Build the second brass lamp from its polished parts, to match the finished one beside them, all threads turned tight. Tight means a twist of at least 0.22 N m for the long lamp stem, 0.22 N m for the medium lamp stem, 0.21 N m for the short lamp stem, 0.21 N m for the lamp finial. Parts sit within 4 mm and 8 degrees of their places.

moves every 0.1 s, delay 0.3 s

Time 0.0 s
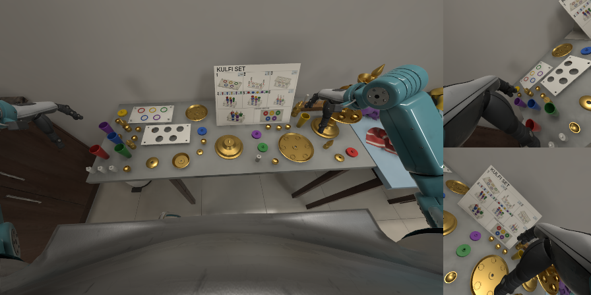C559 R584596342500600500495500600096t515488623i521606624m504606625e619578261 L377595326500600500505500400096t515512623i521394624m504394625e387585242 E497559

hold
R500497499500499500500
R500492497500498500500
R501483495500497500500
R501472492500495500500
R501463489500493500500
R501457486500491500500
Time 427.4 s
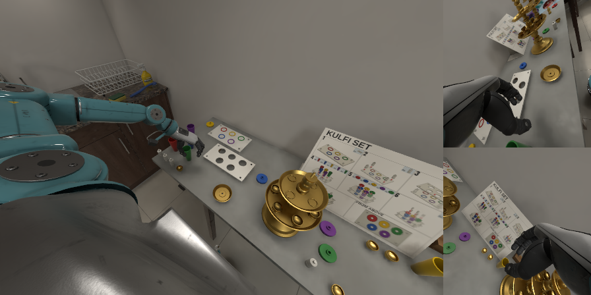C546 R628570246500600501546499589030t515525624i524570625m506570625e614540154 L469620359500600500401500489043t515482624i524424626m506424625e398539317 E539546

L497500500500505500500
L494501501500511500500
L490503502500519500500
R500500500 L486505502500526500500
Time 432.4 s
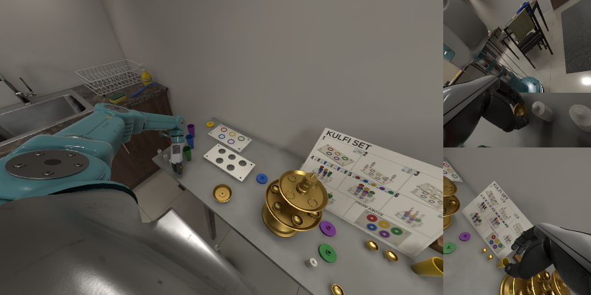C546 R628570246500600501546499589030t515525624i524570625m506570625e614540153 L449649361500600500489500599023t514474624i524437626m507435626e427561334 E539546

L500478500499499500500
L500471500499496500500
L500465500500493500500t501491498i499506498m500504499
L502461499500489500500t500490498
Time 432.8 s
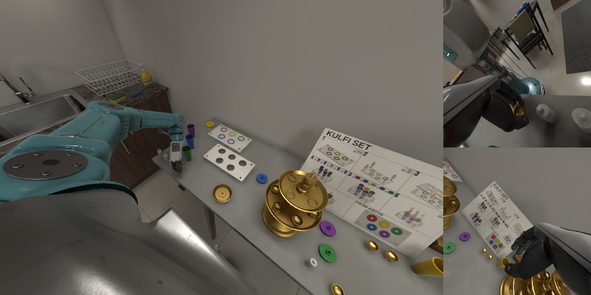C546 R628570246500600501546499589030t515525624i524570625m506570625e614540153 L449641361500600500488500599023t515474624i524437626m506435625e424557334 E539546

L506460497500484500500m500505499
L517462493499480499500t500489498
L528465488499477499500i500506498
L537470484500477500500
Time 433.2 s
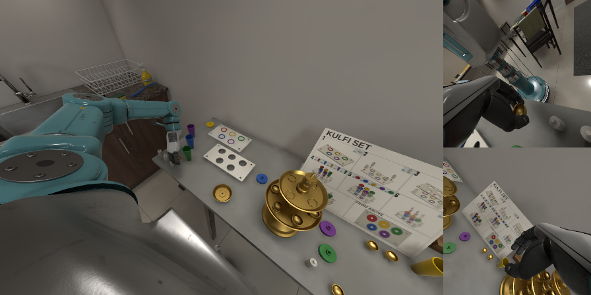C546 R628570246500600501546499589030t515525624i524570625m506570625e614540153 L451624360500600501469499595022t515474624i524438626m506435625e415550331 E539546

L541474481500477500500
L544477481499478499500
L545479481499478499500
L545480481499478499500
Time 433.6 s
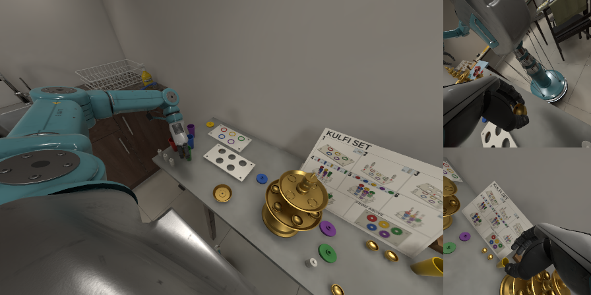C546 R628570246500600501546499589030t515525624i524570625m506570625e614540153 L465613354499600501442499582021t515473625i525439625m506435625e409545327 E539546

L545480480500478499500
L545480480500479499500e502495503
L545480480500479499500
L545479481500479499500
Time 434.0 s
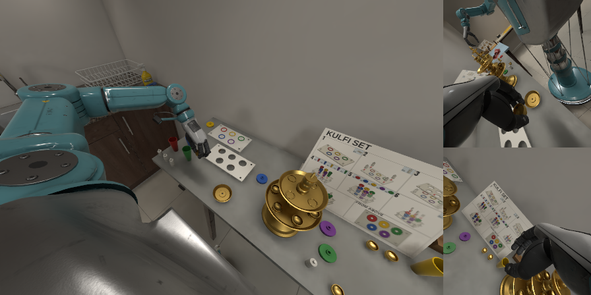C546 R628570246500600501546499589030t515525624i524570625m506570625e614540153 L487603345499600500417499556021t515473625i525439625m506435625e408543327 E539546

L545480481499478499500
L545480481500478499500
L545480480500479499500
L546482480500479499500
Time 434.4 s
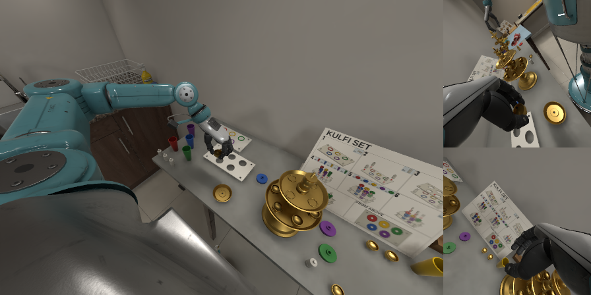C546 R628570246500600501546499589030t515525624i524570625m506570625e614540153 L506594336500600500404500527021t515473625i525439625m506435625e413542330 E539546

L547486479499479500500e543497520
L548490479499481500500e551496519
L548494479500482499500e555498516
L548498479500483499500
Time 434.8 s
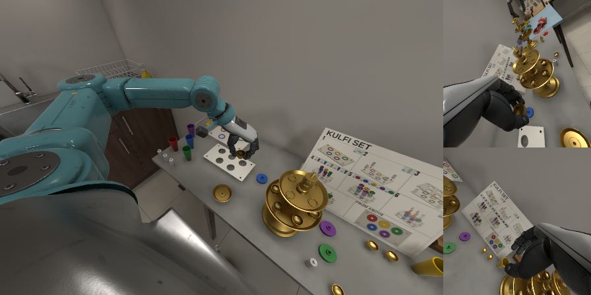C546 R628570246500600501546499589030t515525624i524570625m506570625e614540153 L526587328499600500400499497021t515473625i525439625m506435625e428542338 E539546

L547502479500484499500
L544505480500486500500
L539508483500489500500
L528507488500493499500
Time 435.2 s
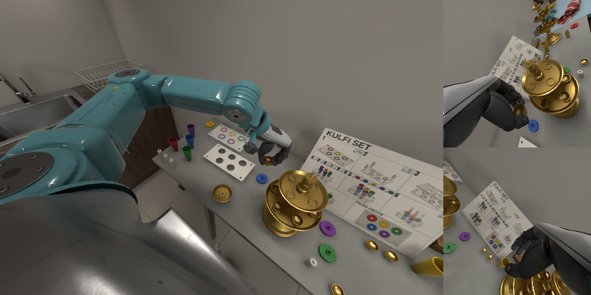C546 R628570246500600501546499589030t515525624i524570625m506570625e614540153 L544587320500600500403500476021t514473625i525439625m506435625e453542343 E539546

L516504492500495499500
L507502496
hold
L500500500
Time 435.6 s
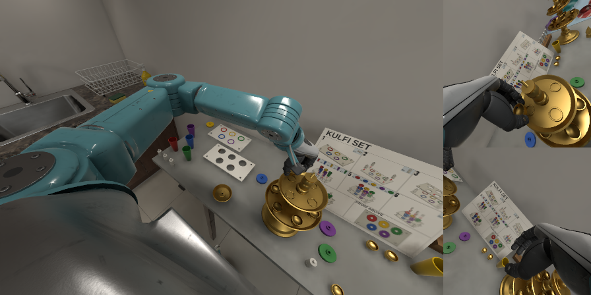C546 R628570246500600501546499589030t515525624i524570625m506570625e614540153 L557589314500600500407500464021t514473625i525439625m506435625e470544342 E539546

hold
Lt502489497i498505499m500506498
hold
hold
L501503500
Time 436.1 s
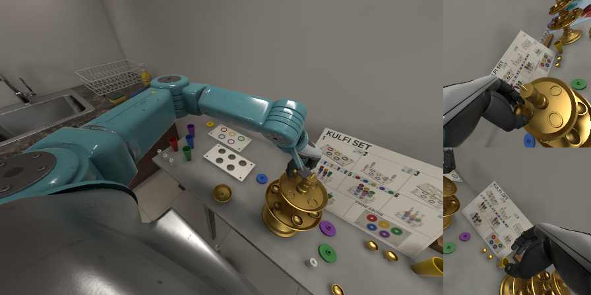C546 R628570246500600501546499589030t515525624i524570625m506570625e614540153 L557589314501600500407501464022t515473624i524439626m506435625e470544342 E539546

L501506500
L501508499e501500500
L501508500
L501507500
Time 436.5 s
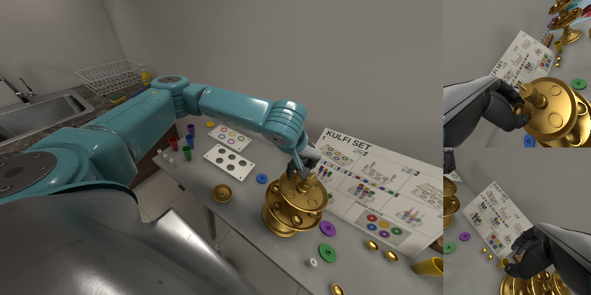C546 R628570246500600501546499589030t515525624i524570625m506570625e614540153 L558591314500600500407500464022t515473624i524438626m506435625e471545342 E539546

L500506500
hold
Lt499489497i499506498
hold
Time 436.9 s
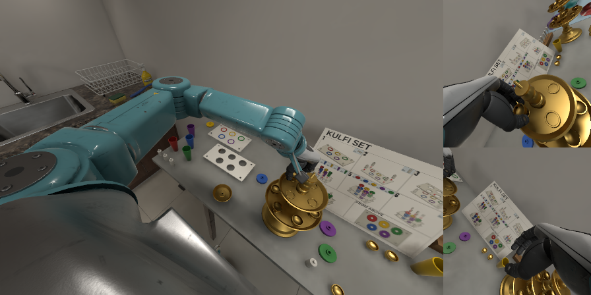C546 R628570246500600501546499589030t515525624i524570625m506570625e614540153 L558593313501600500407501464021t516473624i524438626m506435625e471546342 E539546

hold
Rt500493500i500506500m500506500 Lt500495499i500503499m500503499
Lt501500500i500499500m500501500
Lt501501500m500499500
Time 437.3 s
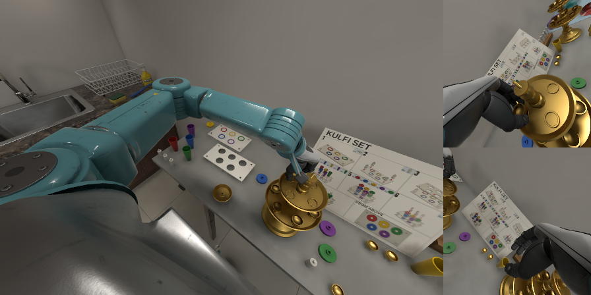C546 R628570246500600501546499589030t515525624i524570625m506570625e614540154 L558593314501600500407501464021t515473624i524439626m506435625e471546342 E539546

Lt500501500i499498500m500498500
Lt500502500i500498500m500498500
Lt500503500i500497500m500497500
Lt499508500i500487499m500492500
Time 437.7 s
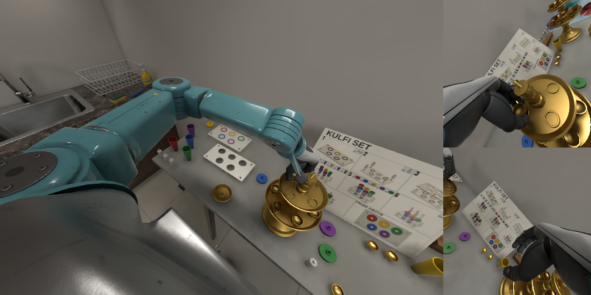C546 R628570246500600501546499589043t515518624i524576625m506576625e614540153 L558594314501600500407501464025t516475624i524436626m506434625e471546342 E539546

L500500500i500488499
Lt499504500i500493500
hold
R498502500500498500500 L500497500t500499500
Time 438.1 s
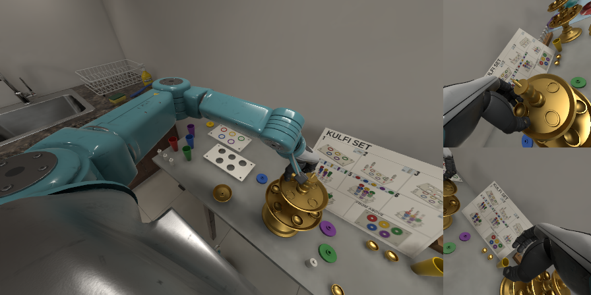C546 R628570246500600501546499589043t515518624i524576625m506576625e614540153 L558594314500600500407500464040t515481624i524426625m506427625e471546342 E539546

R496506500500495500500 L500491500
R492514501500488500500 L498483501
R487523501500480500500 L495476503500499500500
R483531502500474500500 L486476508500498501500
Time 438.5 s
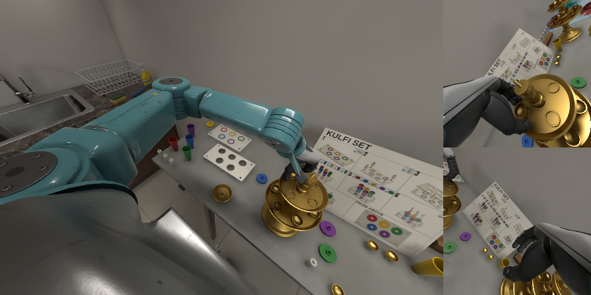C546 R627572246500600501541499591043t515518624i524576625m506576625e614539153 L558591314500600500407500464042t515482624i524425626m506425625e471545342 E539546

R481535502500471500500 L475482516500496501500
R479537502500469500500 L465489522500495500500
R478538502500468500500 L459490526500494500500
R478538502500468500500 L456490527500493500500e450492498
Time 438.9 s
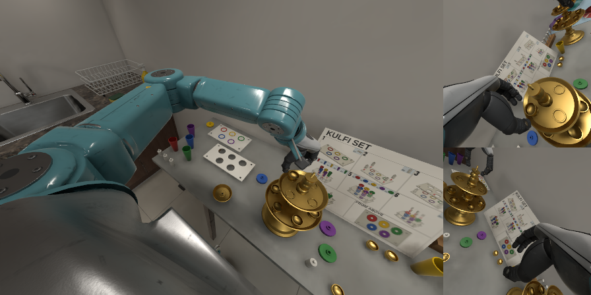C546 R620583247500600500508500600043t515518624i524576625m506576625e612537151 L552583317500600500408500461042t515482624i524425626m506425625e464540343 E539546

R479538502500468500500 L456490528500493501500
R479538502500468500500 L456491528500494501500
R479539503500467500500 L456491528499494501500
R478539503499467499500 L456491528499494500500
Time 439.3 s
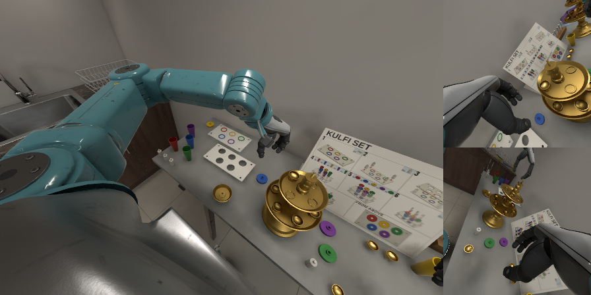C546 R611600248500600500462499592043t515518624i524576625m506576625e615548156 L533579329500600500412500452042t515482624i524425626m506425625e443538343 E539546

R477540502500468499500 L456491527500494500500
R476541502500469499500 L456491527500494501500
R474542502500469500500 L456490528500494501500
R474540503500472500500 L458491527500495501500
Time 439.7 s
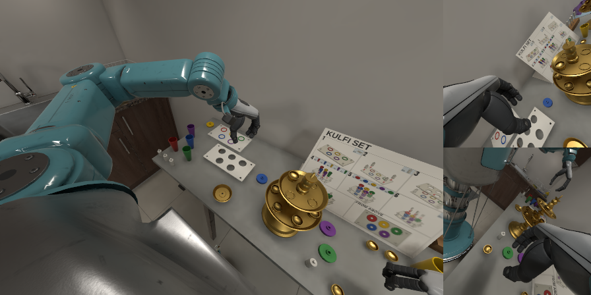C546 R602617249500600500423500564043t515518624i524576625m506576625e615565165 L514575341501600500417500444042t515482624i524425626m506425625e421537335 E539546

R476537503500476499500 L461492525500495501500
R480530502500482499500 L469493520500496500500
R487520501500489499500 L479496513500497500500
R493510500499494500500 L488498507
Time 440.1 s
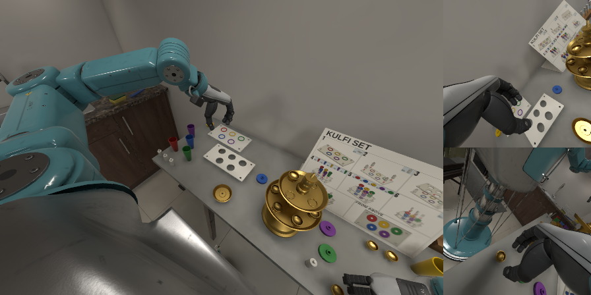C546 R590636250500600500403500523043t515518624i524576625m506576625e612578177 L494571353500600500422500437042t515482624i524425626m506425625e406537325 E539546

hold
R500501501500500500500
hold
R500500500
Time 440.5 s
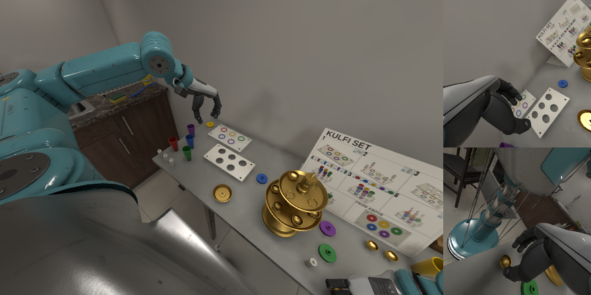C546 R587640250500600500401500515043t515518624i524576625m506576625e610582181 L490570356500600500423500436042t515482624i524425626m506425625e402536322 E539546

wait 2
R500504500
R500510500
R500515500
R501518501
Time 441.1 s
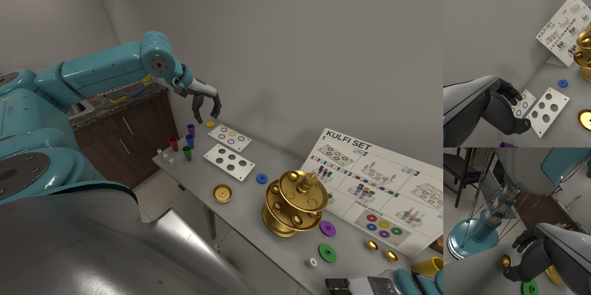C546 R587641250500600500401500516043t515518624i524576625m506576625e610582181 L490570356500600500423500436042t515482624i524425626m506425625e402536322 E539546

R501516500
R500511500
R499505500
hold
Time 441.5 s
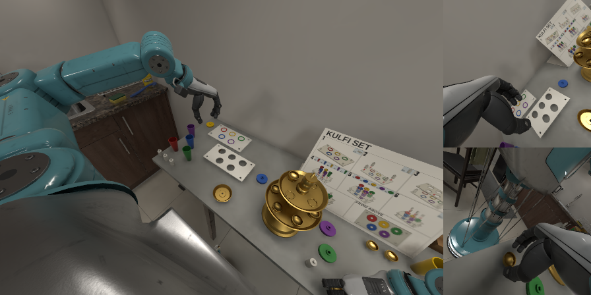C546 R587647250500600500401500516043t515518624i524576625m506576625e608584182 L490570356500600500423500436042t515482624i524425626m506425625e402536322 E539546

hold
hold
Rt500506500i500495500m500496500
hold
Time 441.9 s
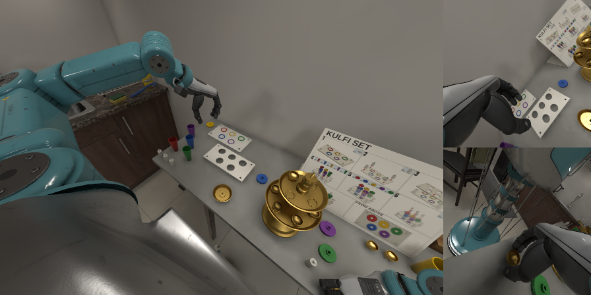C546 R587649250500600500401500516043t515518624i524576625m506576625e608585182 L490570356500600500423500436042t515482624i524425626m506425625e402536322 E539546

Ri500495500m500496500
Rt500504500i500495500m500496500
Rt500504500i500495500m500496500
Rt500504500i500495500m500496500
Rt500504500i500495500m500496500
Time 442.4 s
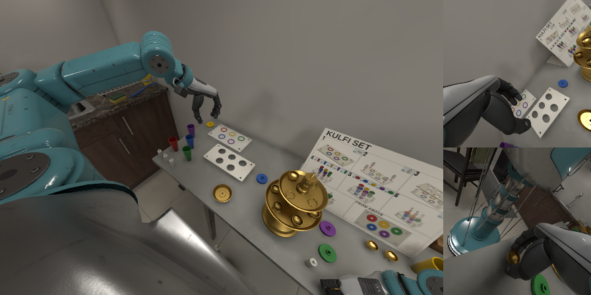C546 R587649250500600500401500516031t515524624i524569625m506571625e608585182 L490570356500600500423500436042t515482624i524425626m506425625e402536322 E539546

Rt500499500i500499500m500496500
Rt500501500i500498500m500501500
Rt501506499i500497499m500500499
Rt501511498i499495499m500498499
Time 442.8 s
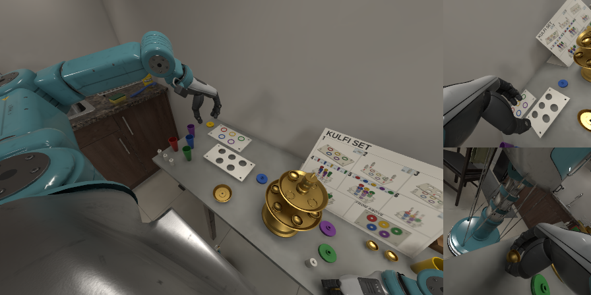C546 R587649250500600500401500516025t515526625i524566626m506567625e608585182 L490570356500600500423500436042t515482624i524425626m506425625e402536322 E539546

Rt501512497i499494498m500495499
hold
Rt501511497i499493498
R500498500m500495498
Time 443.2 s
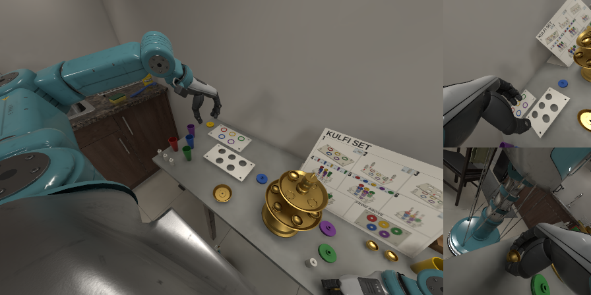C546 R587649250500600500401500516023t515528624i524565626m506567625e608585182 L490570356500600500423500436042t515482624i524425626m506425625e402536322 E539546

R500494500
R500488500
R500480500
R495473501500501500500
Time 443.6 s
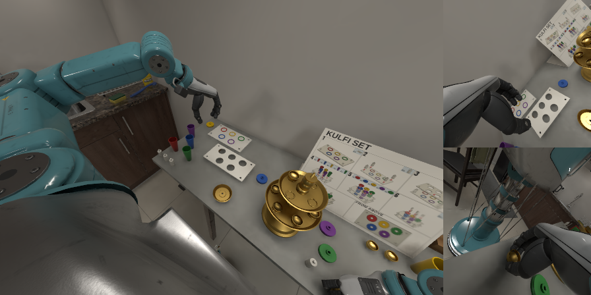C546 R587648250500600500401500516023t515528624i524565625m506566625e608585182 L490570356500600500423500436042t515482624i524425626m506425625e402536322 E539546

R487468502500504500500
R476466505500508500500
R467465507500512500500
R463464511500514501500
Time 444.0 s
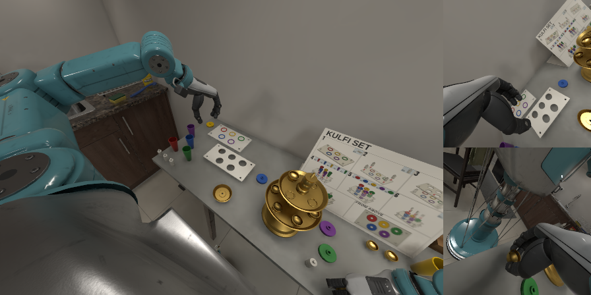C546 R584637251500600500402500518023t515528624i524565625m506566625e610581180 L490570356500600500423500436042t515482624i524425626m506425625e402536322 E539546

R464462515500514501500e503500512
R467460519500514501500
R471459522500515501500
R475458525500515501500
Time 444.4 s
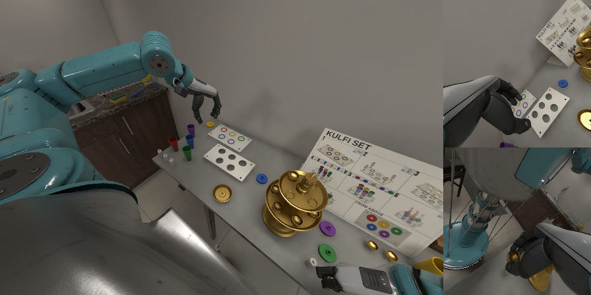C546 R570621255501600500407501537023t515528624i524565625m506566625e611581182 L490570356500600500423500436042t515482624i524425626m506425625e402536322 E539546

R477458527500514501500
R479459530500514500500
R481461533500515500500
R484467538500515501500
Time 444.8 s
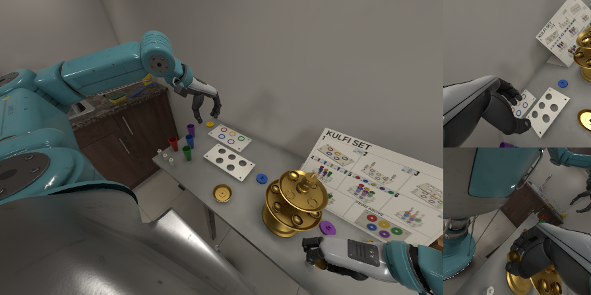C546 R557601267500600500418500558023t515528624i524565625m506566625e612581197 L490570356500600500423500436042t515482624i524425626m506425625e402536322 E539546

R488475544500515501500
R493485548500513500500
R499496548501511500500
R502504539501508500500
